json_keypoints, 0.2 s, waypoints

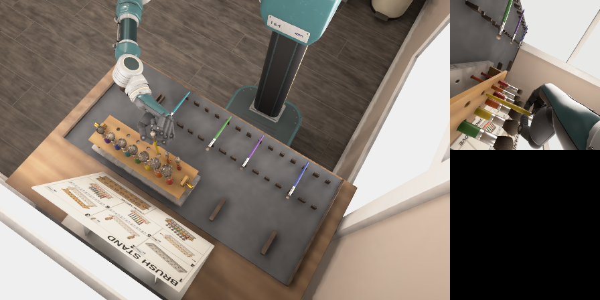R 599 -140 189, 90 35 -26, -36 93 2, 0, tips 17 34 106, 19 55 108, 7 44 68, -10 41 61, -21 40 55. Base. Camera 857 161 1083, -36 -14 -92, -48 88 6
{"arm": {"points": [491.2, -182.8, 220.2, 602.8, -149.8, 189.2, 595.5, -131.0, 189.6], "thumb": [17.2, 34.4, 106.1], "index": [18.7, 55.3, 107.6], "middle": [6.8, 43.8, 68.4], "ring": [-9.6, 40.9, 61.3], "little": [-21.4, 40.1, 55.2]}, "base": [0.0, 0.0, 0.000]}

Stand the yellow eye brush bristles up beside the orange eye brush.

{"arm": {"points": [490.9, -182.6, 213.5, 602.5, -149.8, 182.3, 595.2, -131.2, 182.4], "thumb": [17.2, 35.7, 105.3], "index": [18.7, 52.7, 106.3], "middle": [6.7, 43.8, 68.3], "ring": [-9.6, 41.1, 61.3], "little": [-21.1, 39.5, 55.9]}, "base": [-0.1, -0.2, 0.000]}
